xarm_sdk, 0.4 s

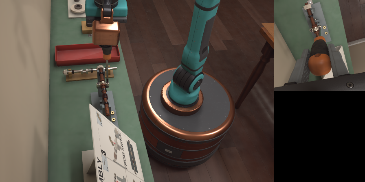R 600 215 1183, 0 0 -100, -96 27 0, 31. Camera 783 827 1684, -29 -59 -75, -93 36 8
arm.set_servo_cartesian([599.8, 214.6, 1183.2, 179.9, 0.1, -105.4])
arm.set_gripper_position(242)

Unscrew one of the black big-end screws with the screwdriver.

arm.set_servo_cartesian([597.0, 215.6, 1183.2, 180.3, 0.1, -162.9])
arm.set_gripper_position(2)
